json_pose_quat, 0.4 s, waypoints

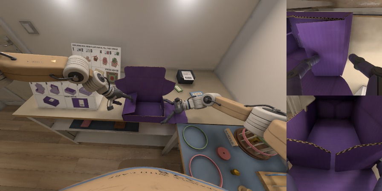R 445 -111 820, 5 91 -40, 100 -5 0, 126, tips 0 -90 135, 0 84 138. L 447 107 901, 24 -37 -90, 4 93 -38, 60, tips 0 38 146, 0 -38 146. Base. Head 0 49. Camera 101 -1 1363, 66 0 -75, 0 -100 0
{"right": {"position": [0.445, -0.111, 0.820], "rotation": [0.376, -0.606, -0.578, -0.396], "gripper": 0.126, "thumb": [0.000, -0.090, 0.135], "index": [0.000, 0.084, 0.138]}, "left": {"position": [0.447, 0.107, 0.901], "rotation": [0.120, -0.005, 0.974, -0.193], "gripper": 0.060, "thumb": [0.000, 0.038, 0.146], "index": [0.000, -0.038, 0.146]}, "base": [0.000, 0.000, 0.000], "head": [0.000, 0.851]}

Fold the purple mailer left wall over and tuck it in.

{"right": {"position": [0.444, -0.110, 0.820], "rotation": [0.376, -0.605, -0.579, -0.395], "thumb": [0.000, -0.077, 0.142], "index": [0.000, 0.064, 0.147]}, "left": {"position": [0.447, 0.104, 0.899], "rotation": [0.125, -0.005, 0.974, -0.189], "gripper": 0.065, "index": [0.000, -0.042, 0.147]}}
